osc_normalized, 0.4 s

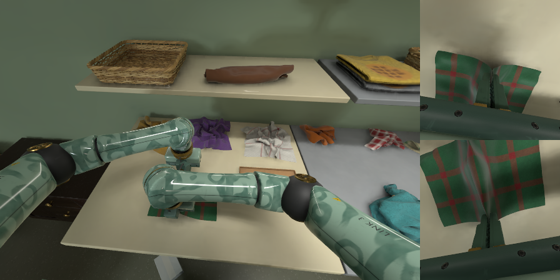R 335 124 884, 17 0 -99, 2 -100 0, 3. L 465 128 882, 1 -1 -100, 1 -100 1, 3. Base. Head 6 46. Camera 135 8 1409, 69 7 -72, 10 -99 0

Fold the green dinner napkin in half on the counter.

[-0.011, 0.034, 0.199, 0.036, 0.004, -0.001, 0.95, -0.016, 0.031, 0.201, 0.034, 0.002, -0.002, 1.00, 0.000, 0.000, 0.000, 0.000, 0.000]
